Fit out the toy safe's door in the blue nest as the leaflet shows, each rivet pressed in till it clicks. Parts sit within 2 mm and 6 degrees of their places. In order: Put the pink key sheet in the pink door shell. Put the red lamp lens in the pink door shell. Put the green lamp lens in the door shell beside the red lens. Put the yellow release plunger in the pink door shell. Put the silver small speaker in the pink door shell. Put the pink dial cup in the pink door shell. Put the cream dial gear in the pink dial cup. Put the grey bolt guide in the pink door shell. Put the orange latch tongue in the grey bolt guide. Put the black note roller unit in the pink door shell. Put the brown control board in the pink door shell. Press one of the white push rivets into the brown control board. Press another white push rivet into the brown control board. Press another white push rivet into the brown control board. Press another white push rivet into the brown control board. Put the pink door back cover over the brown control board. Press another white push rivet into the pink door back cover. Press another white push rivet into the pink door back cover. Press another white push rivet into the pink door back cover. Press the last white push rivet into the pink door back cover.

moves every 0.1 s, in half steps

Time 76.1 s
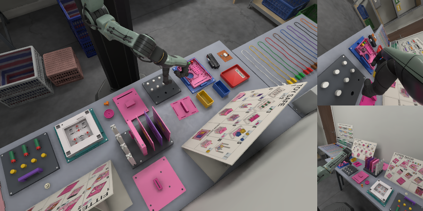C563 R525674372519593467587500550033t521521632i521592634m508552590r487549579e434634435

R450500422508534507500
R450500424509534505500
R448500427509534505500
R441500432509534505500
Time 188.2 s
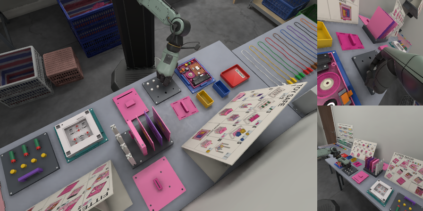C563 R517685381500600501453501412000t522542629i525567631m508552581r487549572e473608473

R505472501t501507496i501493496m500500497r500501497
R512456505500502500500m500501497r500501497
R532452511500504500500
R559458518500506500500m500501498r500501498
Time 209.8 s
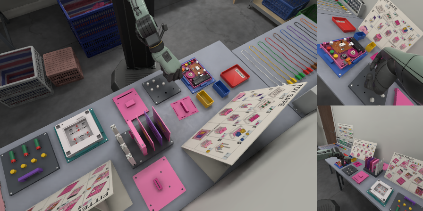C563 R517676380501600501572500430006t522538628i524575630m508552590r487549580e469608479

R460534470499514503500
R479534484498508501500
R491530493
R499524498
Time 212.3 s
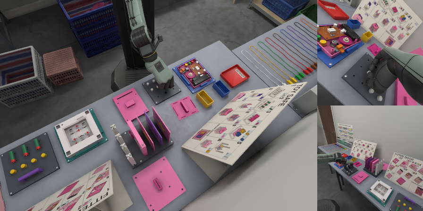C563 R511686375500600500567500425000t522543629i525567631m508552581r487549572e470608476

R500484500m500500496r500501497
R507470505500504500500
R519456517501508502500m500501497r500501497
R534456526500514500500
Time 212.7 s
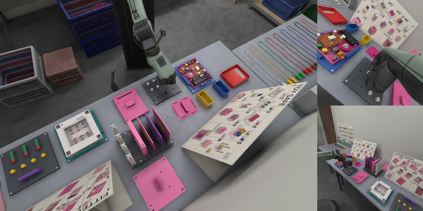C563 R514678377500600500563500422000t522543629i525567631m508553577r487550569e469608479

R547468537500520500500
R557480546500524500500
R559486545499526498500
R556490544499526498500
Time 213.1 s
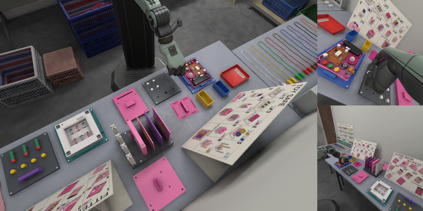C563 R526674387500600499547500412000t522543629i525567631m508553577r487551568e465608485

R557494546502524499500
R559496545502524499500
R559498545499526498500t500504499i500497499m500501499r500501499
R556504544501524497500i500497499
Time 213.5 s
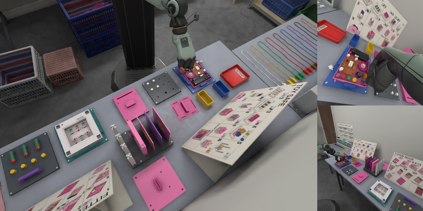C563 R539673397500600499529499404000t523548627i525563629m508554576r487551567e462608483

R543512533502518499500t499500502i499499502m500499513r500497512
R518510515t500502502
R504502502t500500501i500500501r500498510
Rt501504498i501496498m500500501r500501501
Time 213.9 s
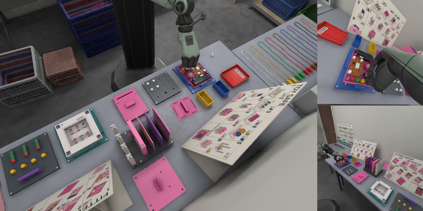C563 R543674400500600499524500403000t522547629i525564631m508552589r487548579e464608481

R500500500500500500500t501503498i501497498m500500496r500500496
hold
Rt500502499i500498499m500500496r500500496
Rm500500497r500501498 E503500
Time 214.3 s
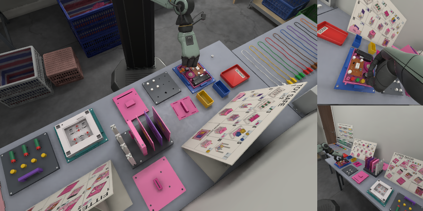C563 R543674400500600499524499403000t522548629i525563631m508552584r487548574e464608481

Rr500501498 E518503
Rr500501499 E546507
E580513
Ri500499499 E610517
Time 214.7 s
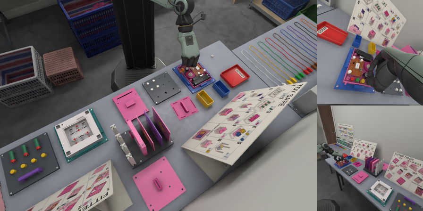C563 R543674400500600499524499403000t522548629i525563631m508552582r487550573e464608481

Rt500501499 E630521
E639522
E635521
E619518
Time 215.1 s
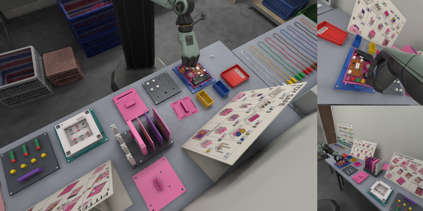C563 R543674400500600499524499403000t522547628i525563630m508552582r487550573e464608481

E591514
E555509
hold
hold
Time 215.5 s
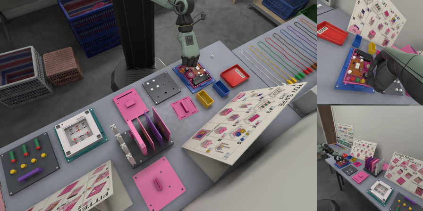C563 R543674400500600499524499403000t522547628i525563630m508552582r487550573e464608481

hold
hold
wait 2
R507492507
R519486514
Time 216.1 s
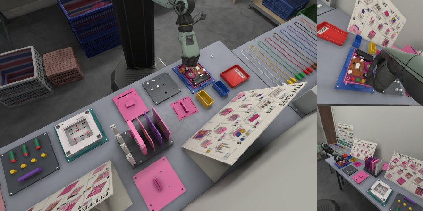C563 R544674400500600499524499403000t522547628i525563630m508552582r487550573e464608481

R536492525500502500500
R554502535
R564508544500502500500
R570508547502502501500
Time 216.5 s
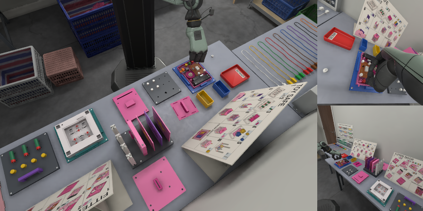C563 R555674408500600499522499402000t522547628i525563630m508552582r487550573e468608477

R568508549503502499500
R568508549501502498500
R561508542501502498500
R549506535503502499500
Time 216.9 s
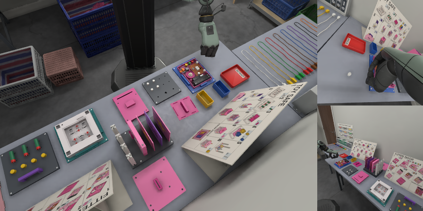C563 R570675418500600499520499402000t522547628i525563630m508552582r487550573e478608474

R535504524
R521502515t501502499
R509500508500500500500
hold
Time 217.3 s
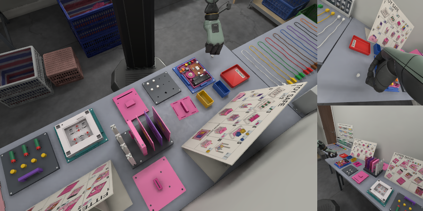C563 R575676422500600499519500402000t522548628i525563630m508552582r487550573e483607473

R500500500
hold
hold
R503494499502498497500t500499500i500502500m500500502r500500502
R502490501504494490500t500493500i499508500m500499504r500499504
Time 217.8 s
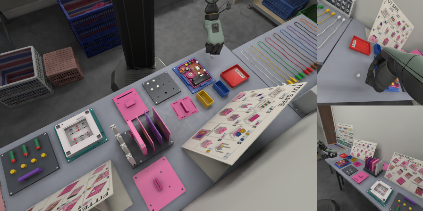C563 R576676422501600500520500402000t522547628i525564630m508552583r487550573e482607473

R501496503505490484500t500490500i499512500m499500506r500499506
R503504502505488480500t500491500i499510500m499500505r500499505
R503508502507484476500
R507510504510482473500
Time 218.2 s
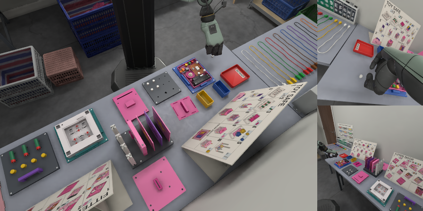C563 R577676422515599505530501405007t522537628i524575630m508552589r487548580e475608475

R505512503511482471500
R506512501511482471500
R506514501512484472500
R505516503514484473500
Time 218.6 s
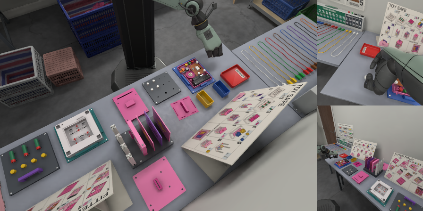C563 R580679424533593517543501410008t522537628i524576630m508552589r487548580e468608477

R506516501512486477500
R506516499510488480500
R503516499506492487500
R503514499502496492500
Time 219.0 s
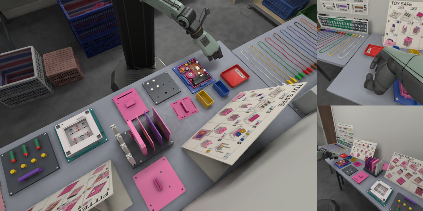C563 R581682424544586527551501414008t522537628i524576630m508552589r487548580e468608477

R502508501
hold
R500500500
hold
hold
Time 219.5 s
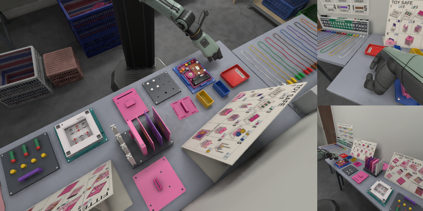C563 R581683424545585527552500414008t522537628i524576630m508552589r487548580e469608477

R500508500
R500516500
R498520499
R497522501
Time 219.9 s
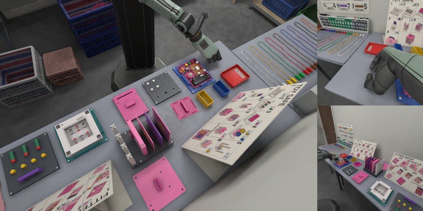C563 R581686424545585528552500414008t522537628i524576630m508552589r487548580e470608476

R499520502
R500518500
R500514500
R500508500
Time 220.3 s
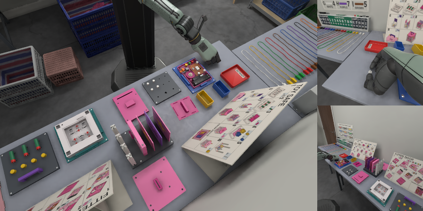C563 R581690424545585528552500414008t522537628i524576630m508552589r487548580e471608476

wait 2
Rt500501500i500499500
Rt500505500i500496500
R500500500503500499500
Ri500496500
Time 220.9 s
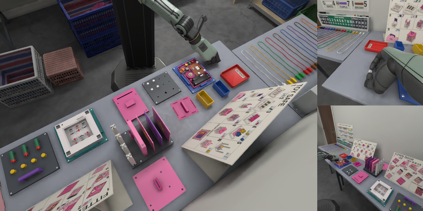C563 R581690424546585528552501414003t522541628i524573630m508552589r487548580e471608475

R500502500500500500500i500496500
Rt500501500i501496500
Rt500502500i501496500
Rt500499500i500499499
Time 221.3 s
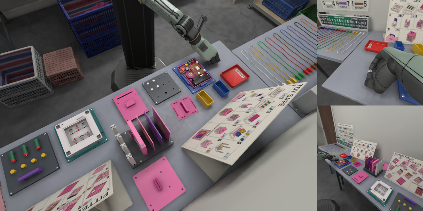C563 R581690424545585528552500414000t522542628i525570631m508552589r487548580e471608475

Rt500502499i500497498m500500498r500501498
Rt501504498i501495497m501500496r500500496
Rt501505498
Rt501506498i501495498m500500496r500500496
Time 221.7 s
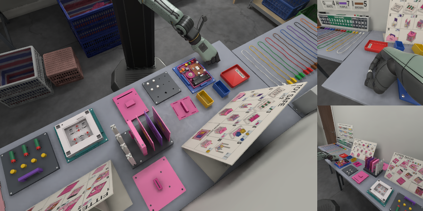C563 R581690424545585528552500414000t523542628i525568630m508552586r487548577e471608475

Rt500506498m500500496r500500497
R500500500m500500496r500500497
Rt500505498m500500496r500501497
R500498500t500503499i500496499m500500496r500501497
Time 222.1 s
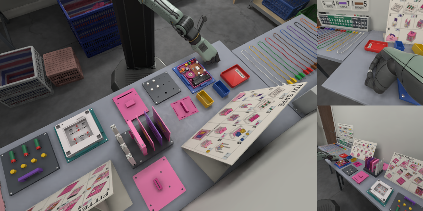C563 R581690424545585528552501414000t523543628i525569630m508552581r487549573e471608475

R500492500m500500496r500501497
R500482500499498502500i500497499m500501497r500501497
R501478498496494507500t500502499m500501499
R505480496492492514500m500501501r500501500
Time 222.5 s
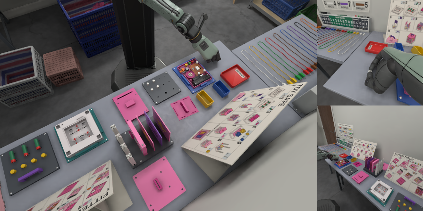C563 R581687424543586528553501416000t522542628i524569631m508553577r486550569e470608476

R506484494486488519500m500500502r500500501
R507486493483484525500m500500502r500500502
R505486491481484523500m500500502
R504488493481484523500
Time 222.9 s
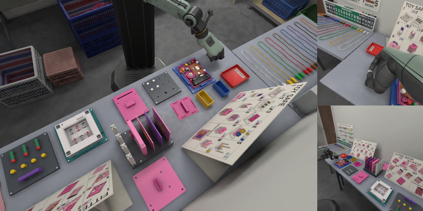C563 R581684422525595520562500422000t522542628i524569631m508553579r486551571e474608474

R504492493479484522500
R506492494479482522500
R505494496478482524500
R506494494478484521500t501503499
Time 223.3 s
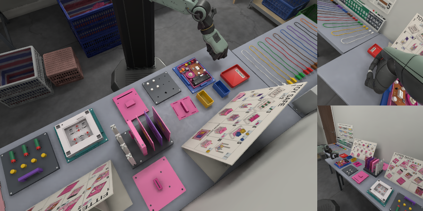C563 R582683420505600506572500430000t522542628i524569631m508553580r486551571e478608472

R503496495476484520500
R503498495476484520500
R505498496477484519500
R503498495475484518500
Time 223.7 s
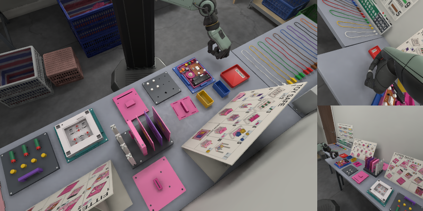C563 R582682418490599488580500440000t523542628i524569631m508553580r486551571e482607471

R502498497473482517500
R502498497473482517500
R502498497473484517500
R502500497473484514500
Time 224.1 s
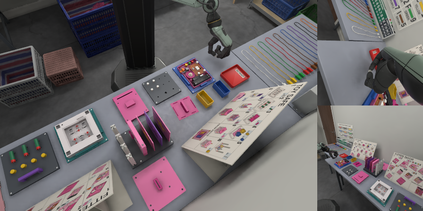C563 R582681416480592466587500451000t523542629i524569631m508553580r486551571e485607472

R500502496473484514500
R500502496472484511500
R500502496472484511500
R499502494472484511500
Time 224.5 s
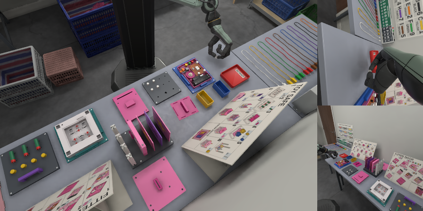C563 R582681414477580445592500462000t523542628i524569631m508553580r486551571e485607473

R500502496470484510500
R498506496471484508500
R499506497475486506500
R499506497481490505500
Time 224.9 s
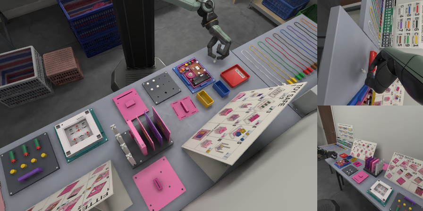C563 R582681412480565427596500473000t523544628i525567630m508553580r486551571e486607473

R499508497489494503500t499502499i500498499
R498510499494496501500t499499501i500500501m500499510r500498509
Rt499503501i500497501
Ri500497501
